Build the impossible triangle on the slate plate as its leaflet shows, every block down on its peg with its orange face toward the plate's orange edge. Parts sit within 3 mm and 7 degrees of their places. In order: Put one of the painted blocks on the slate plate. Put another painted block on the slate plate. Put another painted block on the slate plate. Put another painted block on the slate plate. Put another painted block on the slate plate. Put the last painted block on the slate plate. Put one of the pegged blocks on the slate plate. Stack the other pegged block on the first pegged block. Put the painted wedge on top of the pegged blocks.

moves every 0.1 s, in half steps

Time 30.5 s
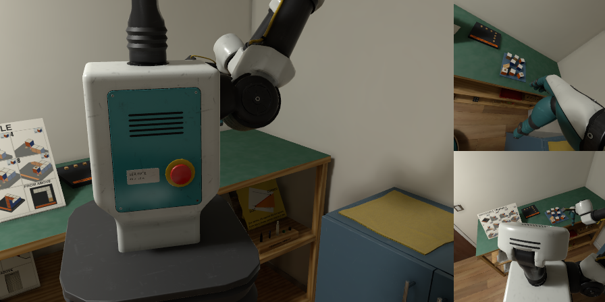C519 R488578562500600500476500597096t515488623i521606624m504606625r487607622l472604602e539480492

R497498499
hold
Ri501500500r500489501l500498501
Ri502500500m501500500r500458494l502476507
Ri502500500m502500500r502437467l506446496
Rm502500500r503449447l507439468
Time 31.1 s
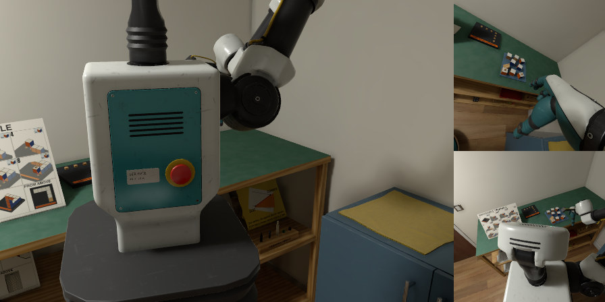C519 R488578562500600500476500597096t515488623i523605624m505606625r488563614l474577609e539480492

Rr502476456l505461455
Rl501489465
Rr500500496l500501484
Rr500500498l500501494
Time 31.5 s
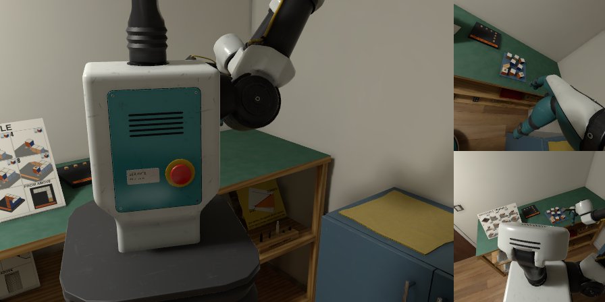C519 R488578562500600500476500597096t515488623i523606624m506606625r490539570l478539563e539480492

Rr500501496l501500497
R499498498
R502500499r500500498
R506502499503502501500r500500499
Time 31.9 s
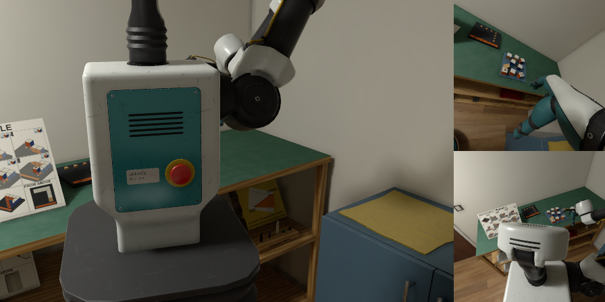C519 R488578562500600500476500597096t515488623i523606624m506606625r490540567l479539560e540480492

R509504500
R512506501503504501500
R515508504503504501500
R519510503503504503500
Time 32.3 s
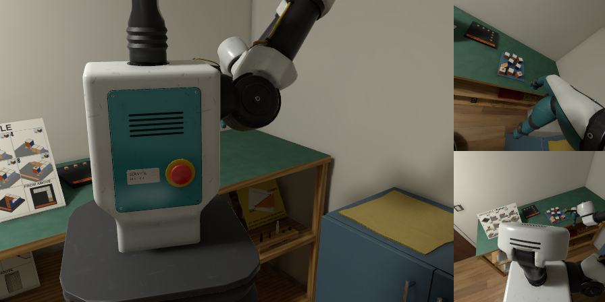C519 R491580563499600502478498598096t515488623i523606624m506606625r490540566l479539560e545484492

R521512504503504503500
R526516504505506502500
R528518503505508502500
R529520502506510504500
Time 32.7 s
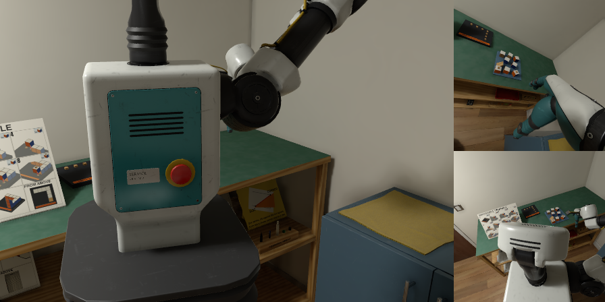C519 R496583564497600505482495598096t515488623i523606624m506606625r490540566l479539560e555493493

R531522501506510504500
R534526502506512504500
R536530501506512504500
R539532498506514504500
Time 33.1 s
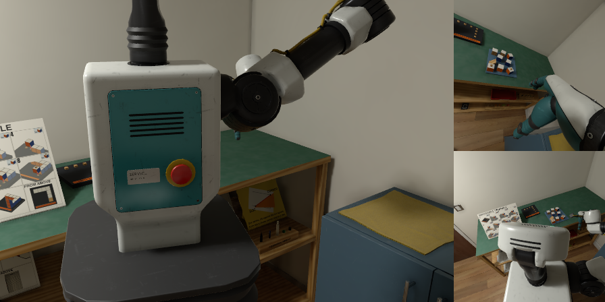C519 R503588565494599509490490599096t515488623i523606624m506606625r490540566l479539560e567507491

R540532495505516502500
R541534493503518503500
R540538491503520503500
R540542486503520503500
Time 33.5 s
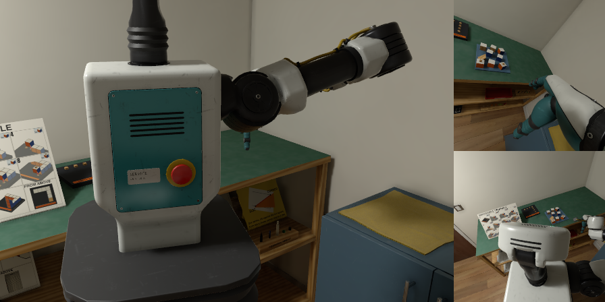C519 R511595564493599513501487599096t515488623i523606624m506606625r490540566l479539560e576525486

R541542484503522503500
R541544479503524503500
R539544476503524501500
R540546471500526500500
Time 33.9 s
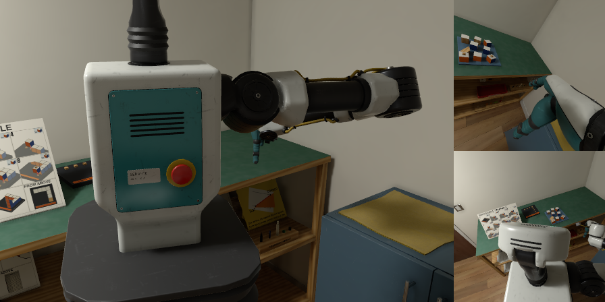C519 R520604560493599516517486597096t515488623i523606624m506606625r490540566l479539560e582546478

R537546470498526501500
R535548467498526501500
R531548462496526502500
R529546458496526500500
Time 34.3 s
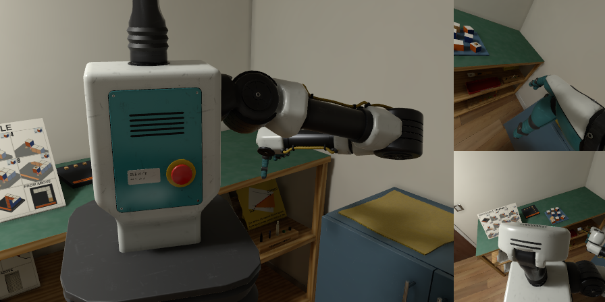C519 R528614554495599516534487593096t515488623i523606624m506606625r490540566l479539560e581565467

R527544457494526501500e480582445
R524542456494526501500e475578445
R520540456492526501500e470574448
R515538456491524500500
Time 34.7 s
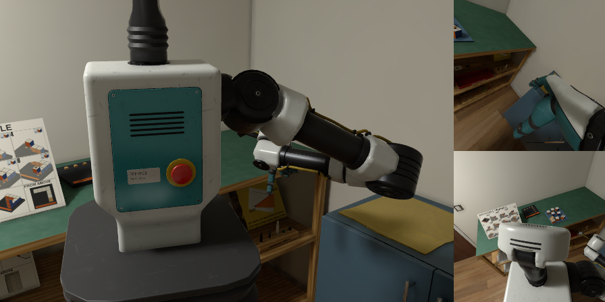C519 R533621546496599513548490587096t515488623i523606624m506606625r490540566l479539560e577581457

R512534457491522500500
R508532459493520499500
R507528462493518499500
R506526464494516501500
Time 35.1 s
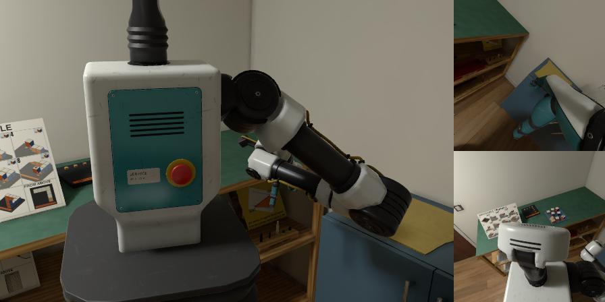C519 R536629536498600508561495579096t515488623i523606624m506606625r490540566l479539560e568594447

R503520468494514501500
R501516473494512501500
R499512478494510501500
R498508486496506500500
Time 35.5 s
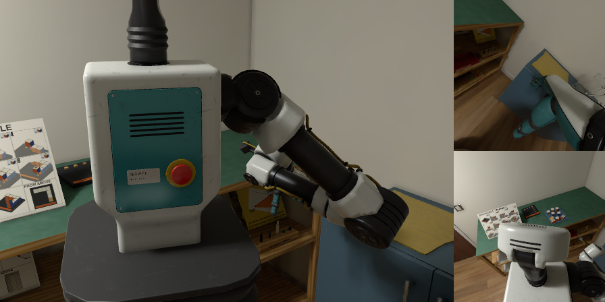C519 R537632531497600504567498574096t515488623i523606624m506606625r490540566l479539560e565597443

R498506490497504499500
hold
hold
hold
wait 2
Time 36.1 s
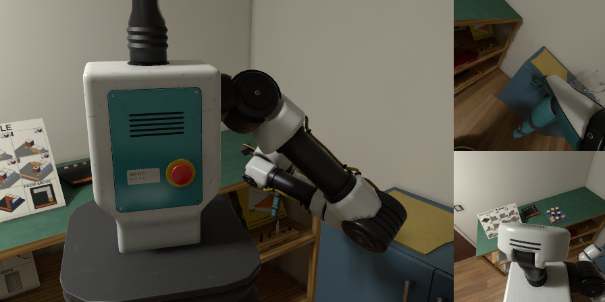C519 R538634529498600503569499572096t515488623i523606624m506606625r490540566l479539560e564598441

R492498501
R490498502
hold
hold
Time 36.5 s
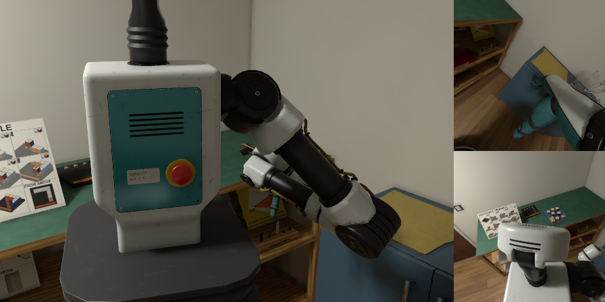C519 R537634529498600503569499572096t515488623i523606624m506606625r490540566l479539560e561601441

hold
R496496502
R496486502e510480507
R495470502e506468504
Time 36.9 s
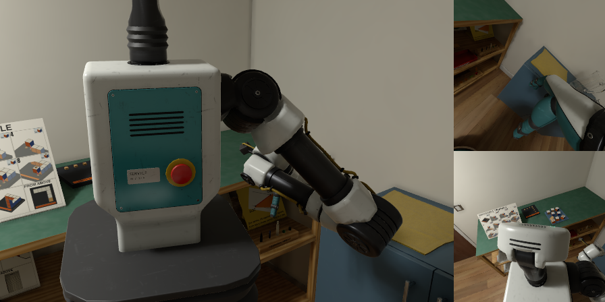C519 R537632529498600503569500572096t515488623i523606624m506606625r490540566l479539560e562600441

R495456502e504454505
R495454502e500452500
R496466502e499462498
Re499478498
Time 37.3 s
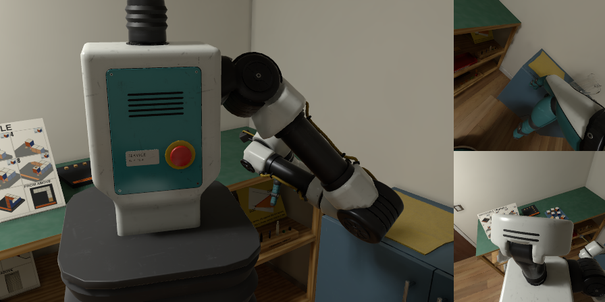C519 R537624529498600503569499572096t515488623i523606624m506606625r490540566l479539560e562593441

hold
hold
hold
hold
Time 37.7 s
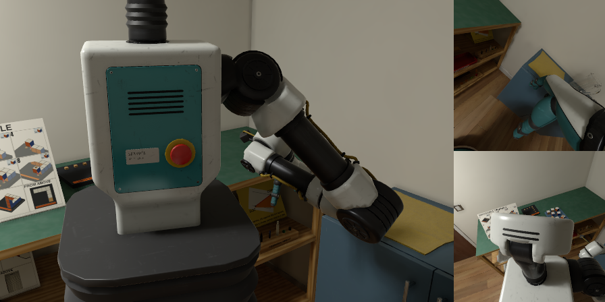C519 R537625529498600503569500572096t515488623i523606624m506606625r490540566l479539560e561593441

hold
B501498504
B505493514
B510486528
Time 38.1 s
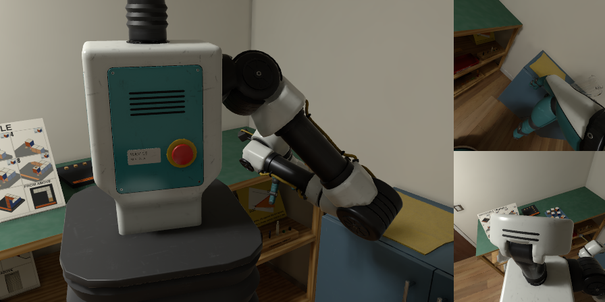C519 R536624532498600503567499574096t515488623i523606624m506606625r490540566l479539560e562593444

R499502507498500501500 B515480541
B519474554
B523469563
B526465572
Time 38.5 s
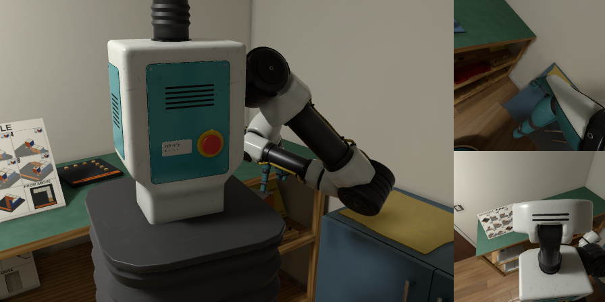C519 R529625554497600502554500584096t515488623i523606624m506606625r490540566l479539560e568592469

B529463578
B529463579
B529463579
B528464576
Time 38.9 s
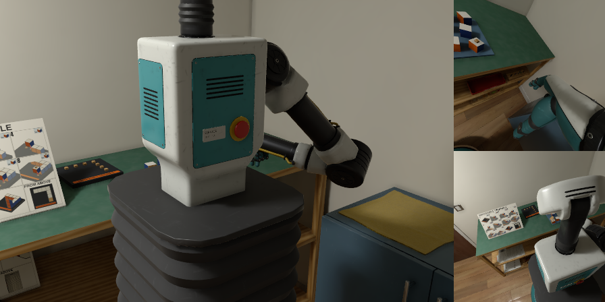C519 R513625582497600501534500594096t515488623i523606624m506606625r490540566l479539560e569593507

B525468568
R494496496 B522471560
B517477549
B513482537
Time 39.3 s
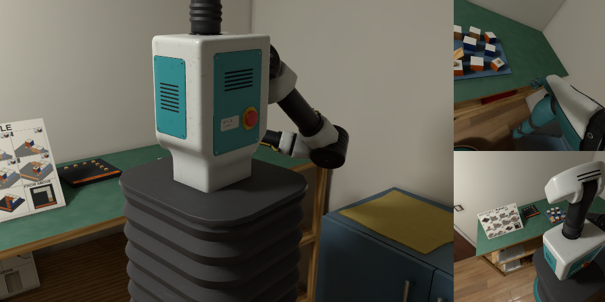C519 R497625600497600500519500598096t515488623i523606624m506606625r490540566l479539560e565592537

B508489522
B503494511
B500494511
B500488521
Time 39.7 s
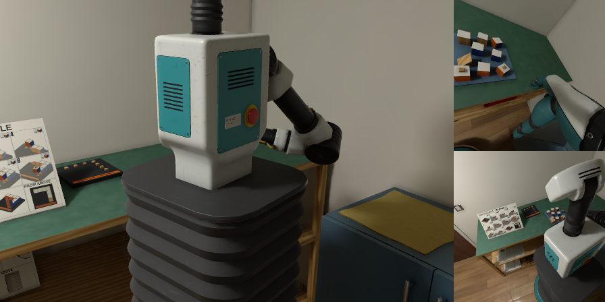C519 R492624603497600501514500599096t515488623i523606624m506606625r490540566l479539560e563592545

B500478535
B501470548
B502463560
B503458570
